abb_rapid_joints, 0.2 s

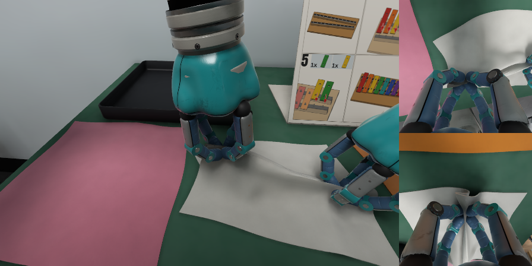R joints 48 56 -65 133 64 -81 -49, 304 -177 13, 1 16 -99, -67 74 11, 7, tips 0 -11 120, 9 0 119, 0 10 119, -10 0 119. L joints 72 24 -73 112 -107 83 50, 322 -13 64, -2 -18 -98, 66 -75 12, 6, tips 0 10 120, 10 0 120, 0 -9 120, -7 0 118. Torso joints 443. Base. Head 4 40. Camera 162 6 226, 76 5 -64, 7 -100 0
T_ROB_R: MoveAbsJ [47.9,55.6,-65.3,132.5,64.2,-81.1,-48.9], vmax, fine, tool0;
T_ROB_R: g_MoveTo 6.9;
T_ROB_R: Set_thumb [0.0,-10.8,119.5];
T_ROB_R: Set_index [8.6,0.0,118.8];
T_ROB_R: Set_middle [0.0,9.5,118.9];
T_ROB_R: Set_ring [-9.6,0.0,118.8];
T_ROB_L: MoveAbsJ [72.0,24.0,-72.5,111.6,-107.0,83.4,50.1], vmax, fine, tool0;
T_ROB_L: g_MoveTo 5.7;
T_ROB_L: Set_thumb [0.0,10.5,120.2];
T_ROB_L: Set_index [10.0,0.0,119.9];
T_ROB_L: Set_middle [0.0,-8.7,119.7];
T_ROB_L: Set_ring [-6.7,0.0,118.4];
Set_torso [443.3];
Set_base [0.0,0.0,0.0];
Set_head [4.0,40.0];

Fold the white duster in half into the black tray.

T_ROB_R: MoveAbsJ [48.6,56.6,-64.5,133.4,65.7,-81.6,-48.8], vmax, fine, tool0;
T_ROB_R: g_MoveTo 0.0;
T_ROB_R: Set_thumb [0.0,1.1,112.3];
T_ROB_R: Set_index [-10.4,0.0,106.8];
T_ROB_R: Set_middle [0.0,-9.5,106.8];
T_ROB_R: Set_ring [9.4,0.0,106.7];
T_ROB_L: MoveAbsJ [72.0,24.1,-72.4,111.7,-106.9,83.4,50.1], vmax, fine, tool0;
T_ROB_L: g_MoveTo 0.0;
T_ROB_L: Set_thumb [0.0,-2.2,111.9];
T_ROB_L: Set_index [-10.8,0.0,105.5];
T_ROB_L: Set_middle [0.0,11.5,105.8];
T_ROB_L: Set_ring [10.5,0.0,105.8];
Set_head [4.0,40.1];
